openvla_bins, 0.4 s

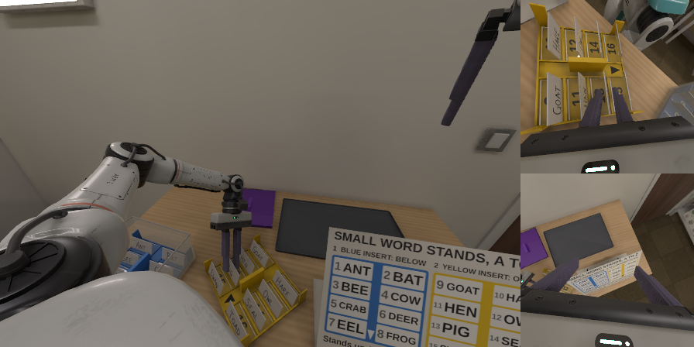R 348 -68 259, 27 64 72, 75 33 -57, 128. L -92 292 608, 0 99 -12, -78 -7 -62, 24. Base. Camera 590, 0 -87 -50

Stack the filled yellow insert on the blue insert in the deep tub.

128 128 128 128 128 128 255 131 82 131 131 116 130 48 128 128 128
